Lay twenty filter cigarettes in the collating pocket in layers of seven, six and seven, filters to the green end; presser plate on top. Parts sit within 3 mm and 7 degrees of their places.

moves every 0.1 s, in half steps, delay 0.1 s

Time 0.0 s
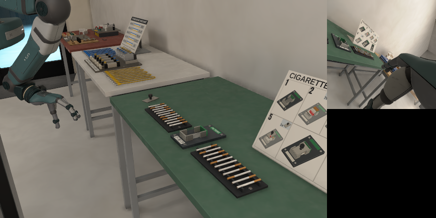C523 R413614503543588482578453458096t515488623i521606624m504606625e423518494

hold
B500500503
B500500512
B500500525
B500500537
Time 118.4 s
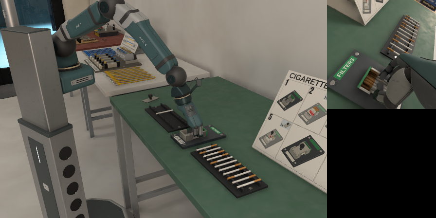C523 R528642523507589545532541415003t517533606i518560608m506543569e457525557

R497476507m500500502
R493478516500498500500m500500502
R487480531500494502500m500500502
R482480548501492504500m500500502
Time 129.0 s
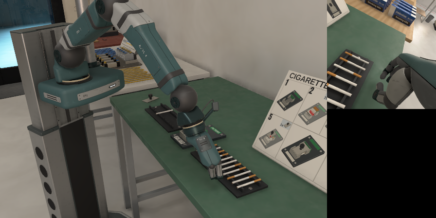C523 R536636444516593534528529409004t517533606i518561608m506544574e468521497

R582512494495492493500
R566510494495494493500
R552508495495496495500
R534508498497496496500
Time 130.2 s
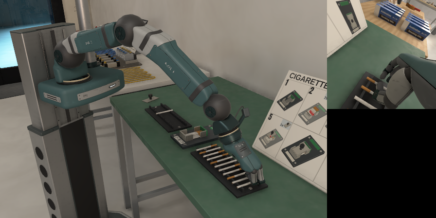C523 R561641442519593530538522410004t517533606i518561608m506544574e478539497

hold
R500510502
R500522502
R500524500
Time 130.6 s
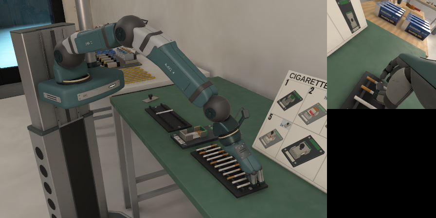C523 R561643442519593530538522410004t517533606i518561608m506544574e478540496

R500518500
R498510500
R498506500
R500504498
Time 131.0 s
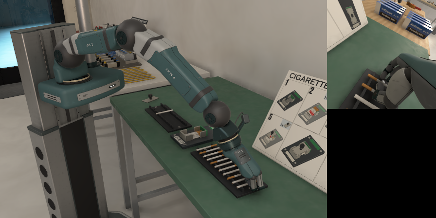C523 R561646442519593530538522410004t517533606i518561608m506544574e479543496

hold
R500500500
Rt500504501i500494500
hold
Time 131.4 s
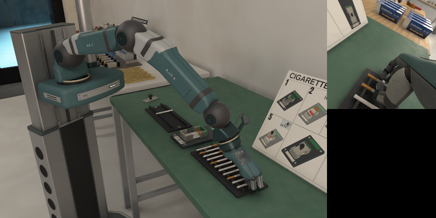C523 R561647442519593530538522410004t517533606i518561608m506544574e479543496

Rt500504500i500494499
Ri501494499
hold
Rt500502500i500499500
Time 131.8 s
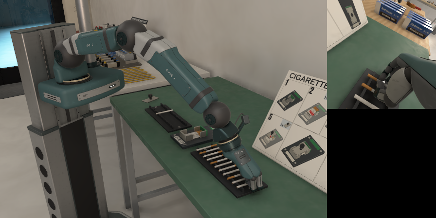C523 R561646442519593530538522410000t517538606i519554608m506544574e479543496

Rt500499499i500498498
Rm500500497
hold
R498494500m500500497
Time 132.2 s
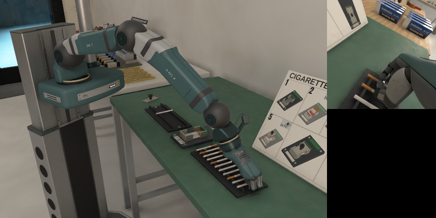C523 R561647442519593530538522410000t517537606i519554608m506544573e479543496

R498486500m500500497
R500480500t500501500i500497499m500500497
R500478500
R500478500
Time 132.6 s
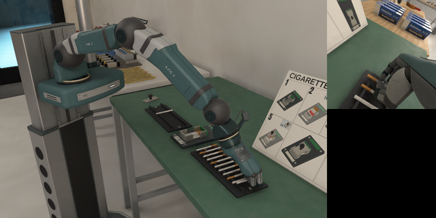C523 R561643442519593530538522410000t517536606i519553608m507544569e478541496

R500478500
R500486500t500503499
R500492500
hold
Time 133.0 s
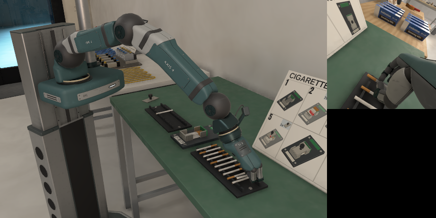C523 R561640442519593530538522410000t517536606i519552608m507544569e478539497

hold
hold
R497496509
R491494520502502500500
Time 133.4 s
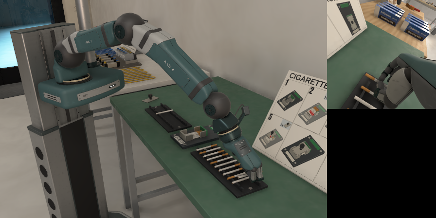C523 R561639442519593530538522410000t517536606i519553608m507544569e478538497

R483492540504502501500
R476492557507502503500
R467494579509502505500
R460494596511504506500
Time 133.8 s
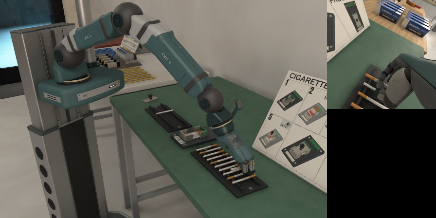C523 R556638452518592534537525410000t517536606i519553608m507544569e477531500

R458494607513504506500
R455496614514502508500
R454496616514502508500
R455496616512502508500
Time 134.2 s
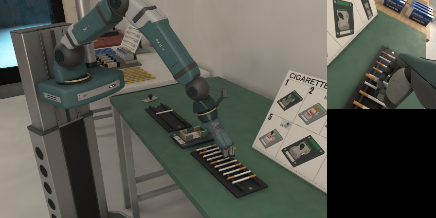C523 R546637476516590541533535412000t517536606i519553608m507544569e474518509

R456498618512500508500
R456500618512498510500
R457502613510498510500
R462502606510496508500
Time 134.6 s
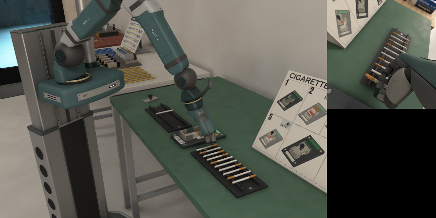C523 R536636501511587548531543415000t517536606i519553608m507544569e472508519

R467502591508496509500
R474504574505496507500
R484504549503498506500
R491506530503498504500
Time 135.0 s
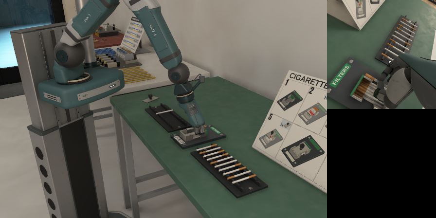C523 R529637519505585552531549418000t517536606i519553608m507544569e471503528

R497510515
R499512506
R500508502
R500504500
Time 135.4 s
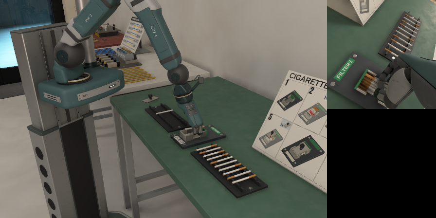C523 R528639521504585553531549419000t517536606i519553608m507544569e472504529

R500502500
hold
hold
R500508500
R498516502
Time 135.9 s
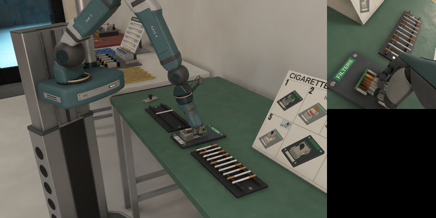C523 R528639521504585553531549419000t517536606i519553608m507544569e472505529

R500520502
R500522500
R500516498
R500510498
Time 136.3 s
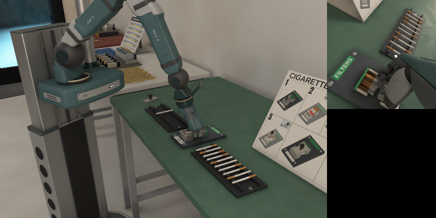C523 R528644522504585553531549419000t517536606i519553608m507544569e475507528

R500506500
Rt500502499i500499499
Rt500501500i500499500
Rt500499500i500501500
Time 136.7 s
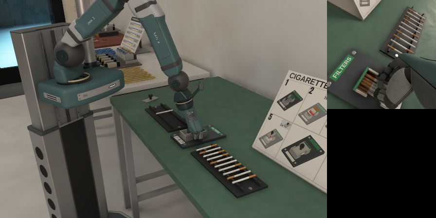C523 R528645521504585553531549419000t517537606i519553608m507544568e476508528

Rt500496500i500503500
Rt500494500i499505499
Rt500497500i499505500
hold
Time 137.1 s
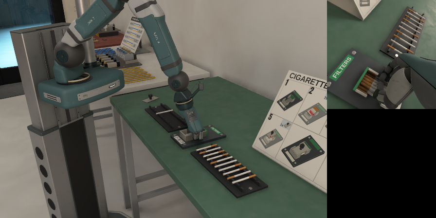C523 R528645521504585553531549419001t517533606i519555608m507544568e476508528

Rt500501500
hold
Rm500500501
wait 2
R500496500
R500492500
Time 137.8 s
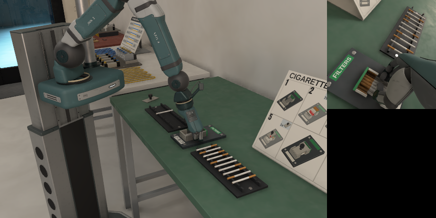C523 R528645521504585553531549419003t517533606i518559608m507544569e476508528

R500488500i500502500m500500501
R500484500m500500502
R500480500m500500502
R500476500m500500502
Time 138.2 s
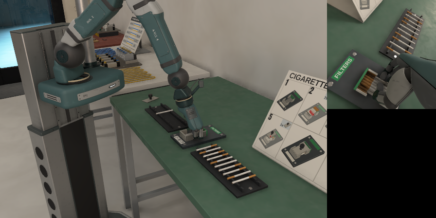C523 R528642521504585553531549419004t517533606i518560608m507544570e474507528

R505478491m500500502
R508484476498502498500m500500502
R518486454497502496500m500500502
R529488432495502495500m500500502
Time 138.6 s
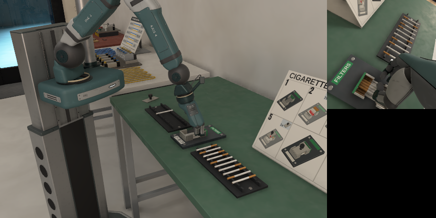C523 R530638518505585552530548418004t517533606i518561608m507544573e472504528

R537492408493504493500
R542494391492504491500
R544496382490502490500
R545496378488500490500
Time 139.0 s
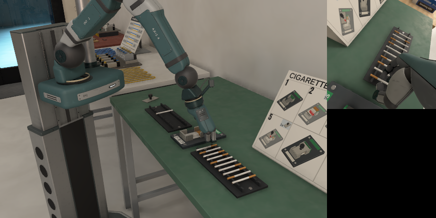C523 R538636497511587548531543415004t517533606i518561608m507544574e472508520

R547498376488498492500
R547502378486498492500
R546504380486498492500
R542506383486498492500
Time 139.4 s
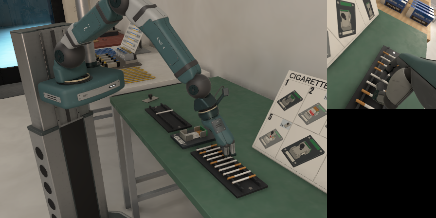C523 R551636468515591539535532412004t517533606i518561608m507544574e475520507

R537508398487496494500
R530510417489496496500
R521512446493498495500
R512514465495500497500
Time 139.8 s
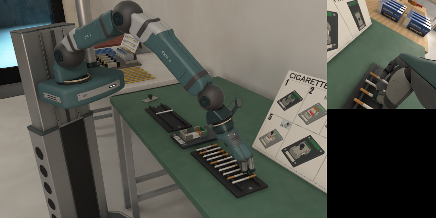C523 R557638450517593533538525411004t517533606i518561608m507544574e477529501

R505514483
R501514494498500498500
R500508500
hold
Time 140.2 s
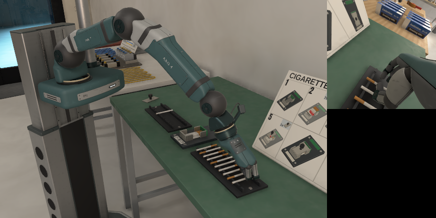C523 R558641447518593532538523411004t517533606i518561608m507544574e477534499

R500502500
R500502500
hold
hold
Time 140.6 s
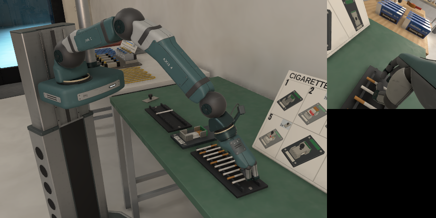C523 R558641447518593532538523410004t517533606i518561608m507544574e478535499

R498512500
R498522500
R500524500
R502518500
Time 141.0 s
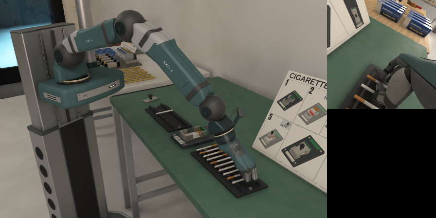C523 R558645447518593532538523411004t517533606i518561608m507544574e478537498

R500512500
R500506500
R500502500
hold
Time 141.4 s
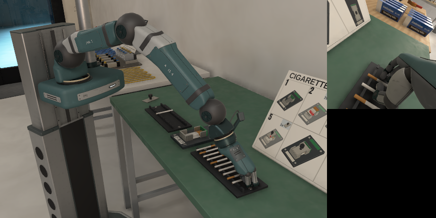C523 R558646447518593532538523410004t517533606i518561608m507544574e478538498

Rt500505500i500495500
hold
Ri501495500
Ri501495499
Ri501495499
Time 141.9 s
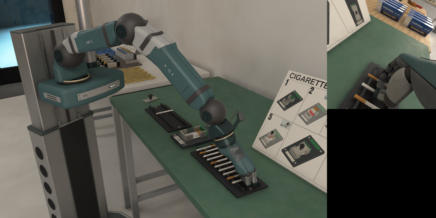C523 R558646447518593532538523410000t517538606i519555608m507544574e479538498

Rt501501500i500499500
Rt501498500i500499499
Rt500499499i500498498m500500498
Rm500500497
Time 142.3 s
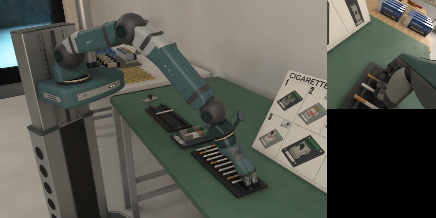C523 R558646447518593532538523410000t518537606i519554608m507544574e478538498

R500494500t500501499i500496499m500500497
R498488500m500500497
R498480500m500500497
R500476500
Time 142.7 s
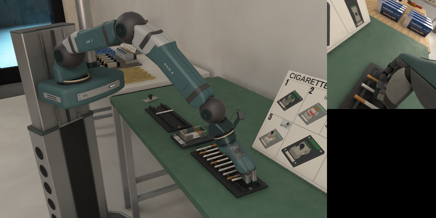C523 R558645447518593532538523410000t517536606i519553608m507544570e478537498

R500478500
R500480500t500503499
R500486500
R500492500
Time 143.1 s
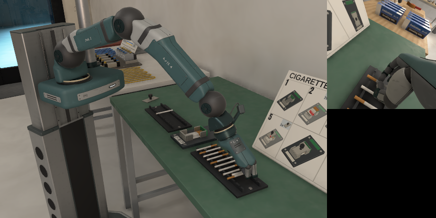C523 R558640447518593532538523410000t517536606i519553608m507544569e477534499

hold
hold
hold
R496496511502500500500
R490492524504502501500
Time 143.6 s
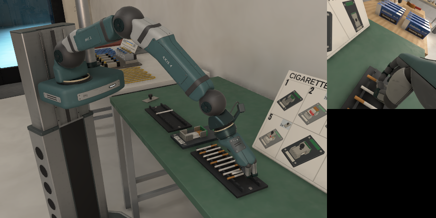C523 R558639447518593532538523410000t517536606i519553608m507544569e477534499

R482490546507502503500
R473492566507502503500
R465494589511504504500
R460494607513504506500
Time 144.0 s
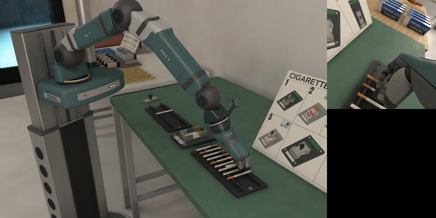C523 R554638457518592535536527411000t517536606i519553608m507544569e476526503

R457494613514504508500
R456496618514502508500
R456498619512500508500
R457498621512500510500
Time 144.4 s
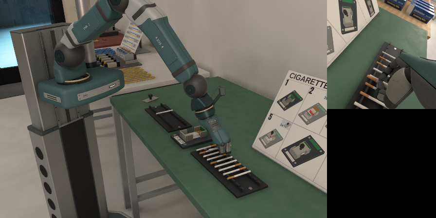C523 R543637484515589544532538413000t517536606i519553608m507544569e473512515

R458500619512500510500
R459500615510498510500
R465502600508498509500
R472504582508498509500
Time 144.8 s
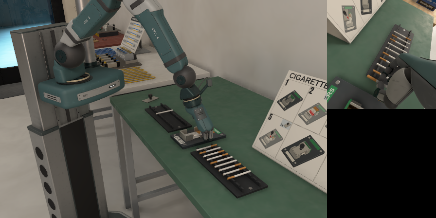C523 R534636509509586550530546416000t517536606i519553608m507544569e471505525

R482506558
R490506536503498504500
R495510517
R499512506
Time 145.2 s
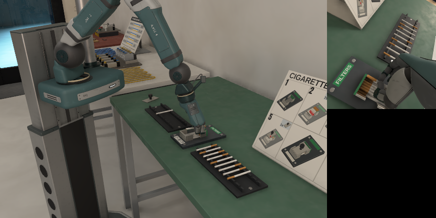C523 R530637520505585553529549418000t517536606i519553608m507544569e472504529

R502508502
R500504502
hold
hold
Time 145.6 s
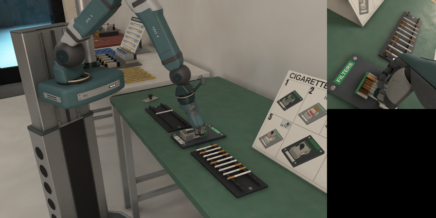C523 R530639520505585553529550418000t517536606i519553608m507544569e473505529

hold
R500508498
R500516498
R502522498
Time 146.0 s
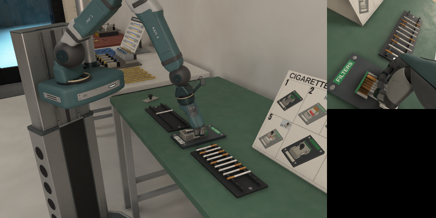C523 R530641520505585553529550418000t517536606i519553608m507544569e473506529

R502522498
R500516500
R500510500
R500506500
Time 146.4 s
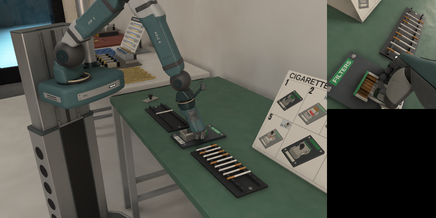C523 R530645520505585553529550418000t517536606i519553608m507544569e476509528

Rt500501500i500499499
hold
Rt500499500i500501500
Rt500497500i500503500
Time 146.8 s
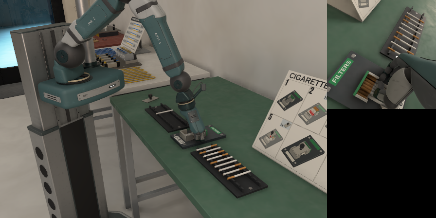C523 R530645520505585553529550418000t517536606i519553608m507544569e476509528

Rt500494500i499506500
Rt500497500i499507500m500500502
hold
Rt500501500i499504500
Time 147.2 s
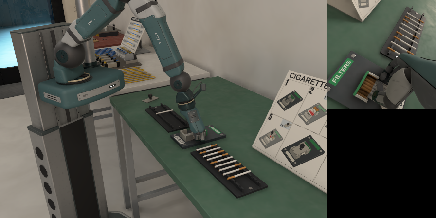C523 R530645520505585553529550418004t517532606i518558608m507544570e476509528

Ri499504500m499500502
R500502500m499500502
Rm500500502
Ri499503501m500500502
Ri499503502m500500502
hold
R500498502
R500492502
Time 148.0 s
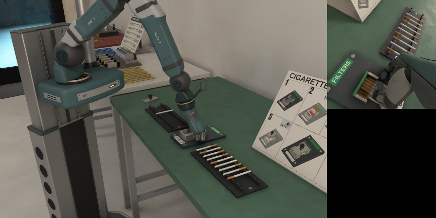C523 R530645520505585553529549418004t517533606i518560607m506543574e476509527

R500488502
R500484502i500499500
R500480500i500498499
R500478498
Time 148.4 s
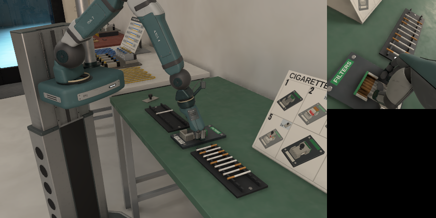C523 R530642520505585553529550418005t517533606i518563609m506544574e475507528

R503482491
R508488478500502498500
R517492458497502496500
R523494437495502495500
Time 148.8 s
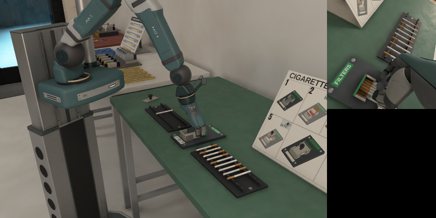C523 R531639518506585553529549418005t517533606i518561608m506544574e473505528

R530496417493502493500
R537496400492502491500
R540496391490500492500
R539498389488498492500
